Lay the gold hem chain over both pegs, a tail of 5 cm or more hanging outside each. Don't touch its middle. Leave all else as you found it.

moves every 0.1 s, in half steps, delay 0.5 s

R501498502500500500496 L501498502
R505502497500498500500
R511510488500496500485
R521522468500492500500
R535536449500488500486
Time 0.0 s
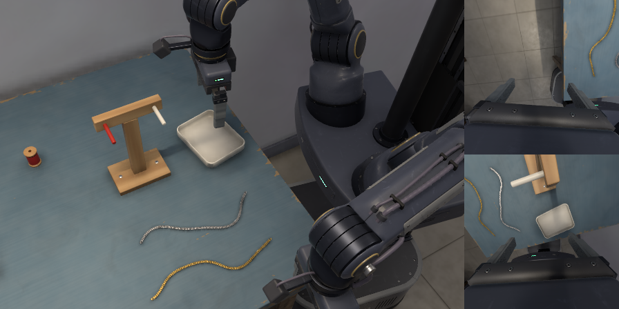C552 R496679421500600500470500595110e542618484 L540694322500600500470500595110e604618364

R545546432500482500500
R551552423498480501486
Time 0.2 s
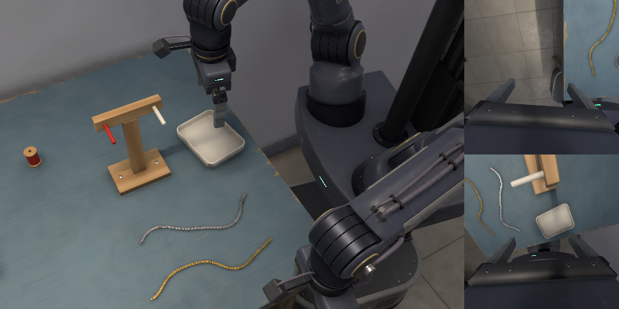C552 R496679420500600500470500595109e542618484 L540694322500600500470500595110e604618364

R551554420498480501500
R551554420500480500486
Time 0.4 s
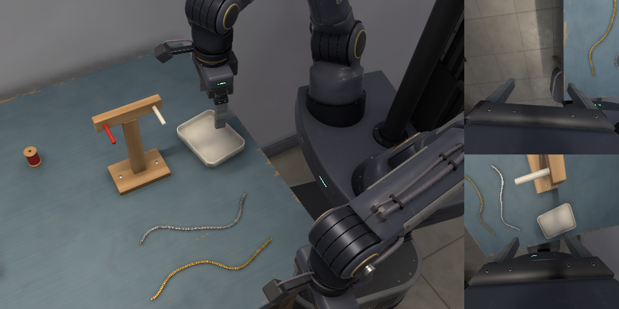C552 R498681417500600500467500594095e542618482 L540694322500600500470500595110e604618364

R550554418500480500500
R552554417497480500486
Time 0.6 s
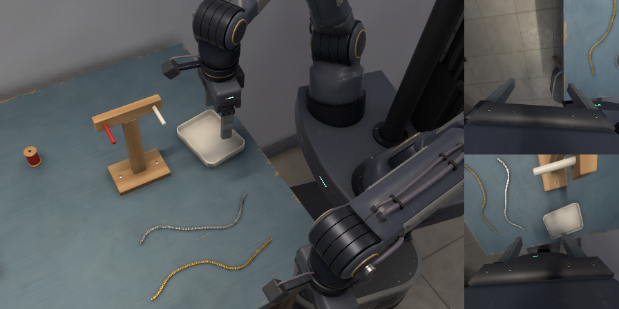C552 R503686410500600501461500592081e541619477 L540694322500600500470500595110e604618364

R553556419497480500500
R550554421498480501491
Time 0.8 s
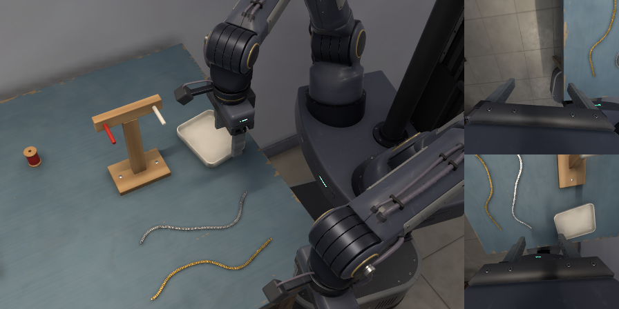C552 R508692401500600500455500589067e541621471 L540694322500600500470500595110e604618364

R546556426498480501500
R538556439498480501500
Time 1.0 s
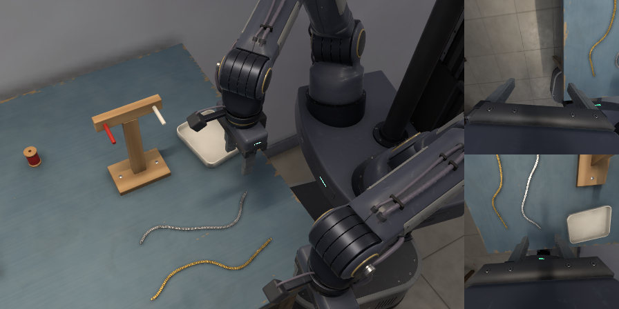C552 R513698393500600501448499586054e541623464 L540694322500600500470500595110e604618364

R528556460500480500500
R518556477499482498500
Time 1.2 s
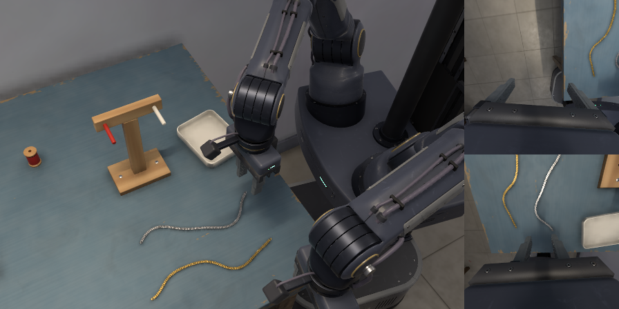C552 R519703384500600500442500582040e541626457 L540694322500600500470500595110e604618364

R507546493497486500500
R500530500498492501500
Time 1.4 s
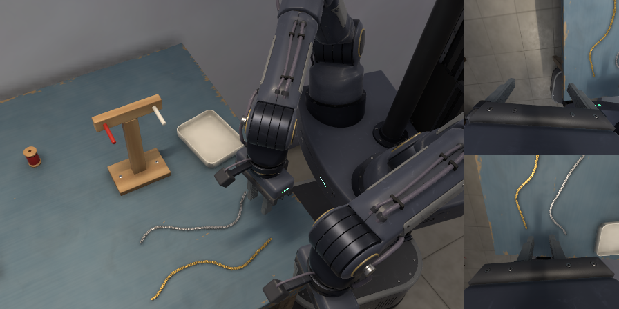C552 R524710376500600500436500577031e542631449 L540694322500600500470500595110e604618364

R500514503
R500506503500498500500
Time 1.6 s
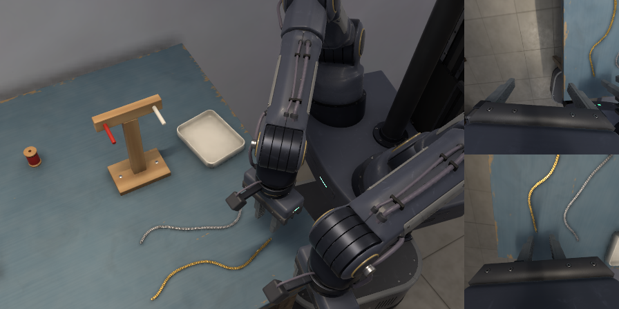C552 R527716371500600501431499572031e542634444 L540694322500600500470500595110e604618364

hold
hold
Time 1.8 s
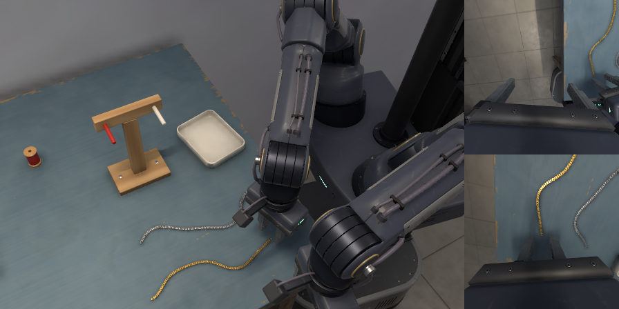C552 R528721370500600500427500568031e541636443 L540694322500600500470500595110e604618364

hold
hold
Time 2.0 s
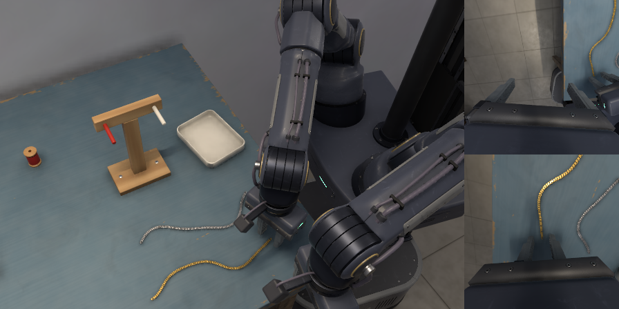C552 R528723370500600500426500567031e541637442 L540694322500600500470500595110e604618364

R502498503
R502496503
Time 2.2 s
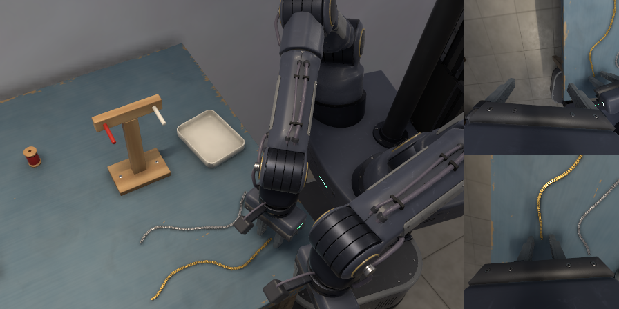C552 R527723370500600500426500567031e541637442 L540694322500600500470500595110e604618364

R502496503
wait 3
R501502502
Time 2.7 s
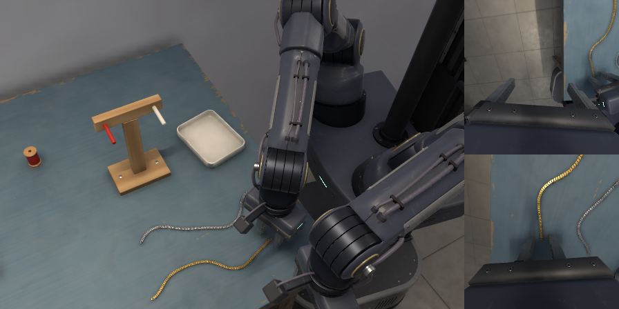C552 R528723370500600500426500567031e541637442 L540694322500600500470500595110e604618364

R501506502
R500510503
R500510503
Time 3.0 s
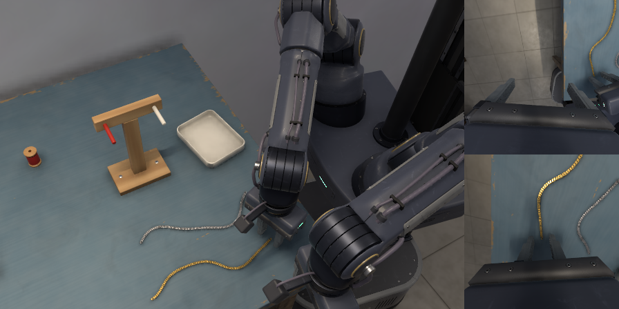C552 R528723370500600500426500567031e541637442 L540694322500600500470500595110e604618364

R500510503
R502510503
R502510503
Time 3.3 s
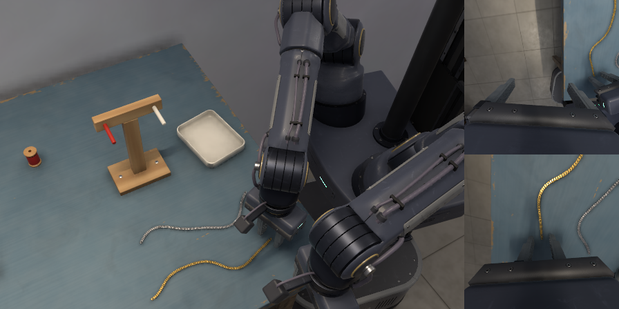C552 R528724370500600500426500567031e541637442 L540694322500600500470500595110e604618364

R501510502
R501498502
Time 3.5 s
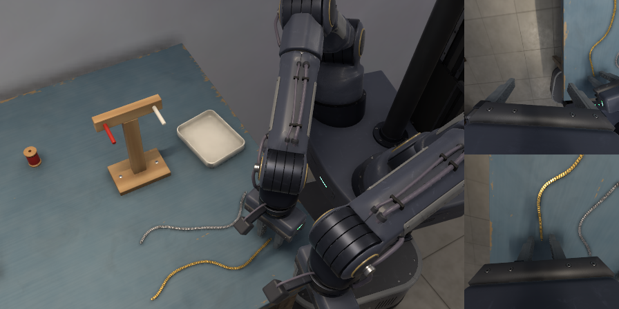C552 R527725370500600500426500567031e541637442 L540694322500600500470500595110e604618364

hold
hold
